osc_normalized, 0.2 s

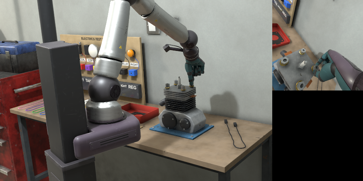R 559 123 1020, -1 0 -100, 79 62 -1, 3, tips 14 33 124, 16 60 125, 7 44 68, -10 40 60, -21 40 54. Base. Camera -523 -1169 1451, 50 82 -26, 84 -54 -7

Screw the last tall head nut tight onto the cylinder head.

[0.003, -0.003, -0.001, -0.008, 0.005, -0.425, 1.00, 0.000, 0.000, 0.000, 0.000, 0.000, 0.000, 0.000, 0.000, -0.007, 0.000, 0.000, -0.006, -0.004, 0.000, -0.010, 0.000, 0.000, 0.000]
